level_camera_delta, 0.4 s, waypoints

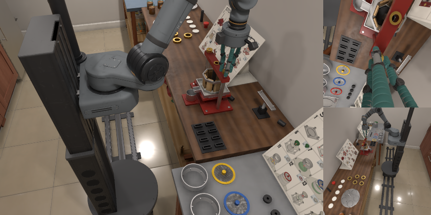R 266 605 798, 0 100 0, 18 0 98, 28. Base. Camera 1648, -1 72 69, 100 1 0

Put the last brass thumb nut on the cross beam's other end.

R500511500500500500491 B500500500
